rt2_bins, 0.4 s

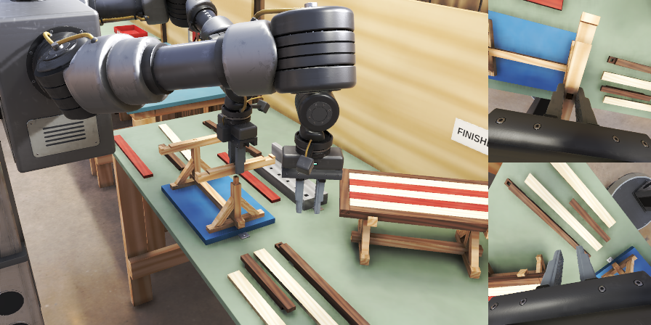R 441 -389 208, 0 0 -100, -84 55 0, 24. L 425 -126 180, 0 0 -100, 0 -100 0, 19. Base. Camera -66 -1016 714, 44 77 -46, 87 -49 1

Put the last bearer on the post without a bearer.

0 128 128 128 128 128 128 200 128 129 123 127 126 130 255 128 128 128
